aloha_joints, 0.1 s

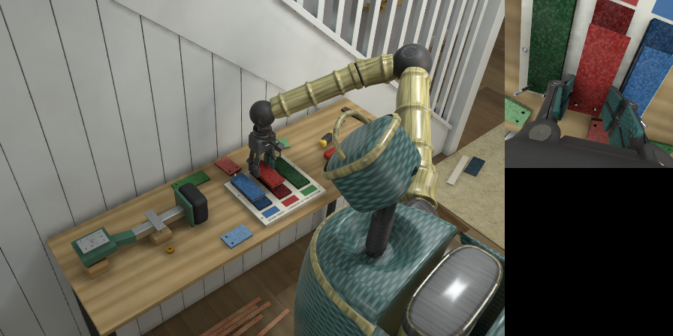R joints 130 52 39 114 -74 -66 57, 667 -316 59, 0 0 -100, 16 99 0, 55. Torso joints 579. Camera -238 686 1289, 51 -53 -68, -72 -69 1
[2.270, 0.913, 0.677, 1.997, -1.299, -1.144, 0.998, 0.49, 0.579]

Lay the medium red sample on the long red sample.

[2.255, 0.910, 0.665, 1.999, -1.314, -1.121, 1.004, 0.41, 0.579]
